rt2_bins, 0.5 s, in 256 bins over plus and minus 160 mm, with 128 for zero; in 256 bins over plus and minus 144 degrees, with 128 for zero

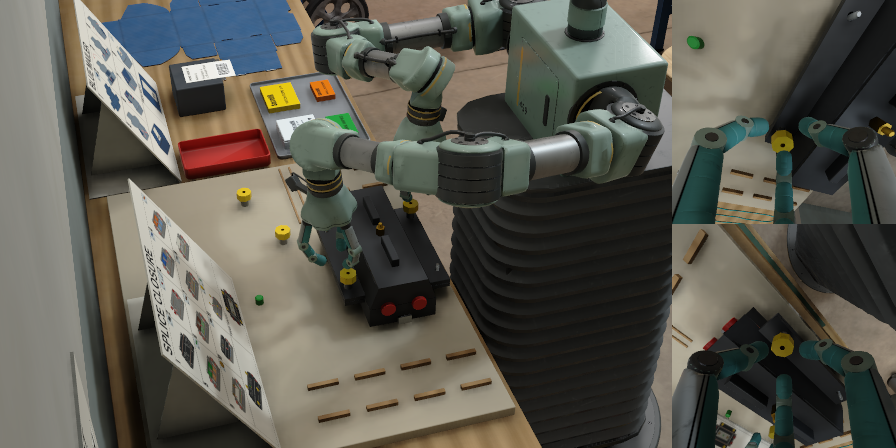R 333 3 136, 9 1 -100, -31 95 -2, 38, tips 0 -27 146, 23 13 147, -23 14 147. L 518 136 125, -10 0 -100, -54 -84 5, 37, tips 0 26 147, 22 -14 146, -24 -14 146. Base. Camera 844 1470 1291, -19 -76 -62, -97 26 -2

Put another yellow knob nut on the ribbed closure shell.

0 129 127 149 127 132 173 176 128 125 129 131 129 128 126 129 128 161 28 109 128 124 130 178 128 131 127 130 127 128 126 127 128 128 128 128
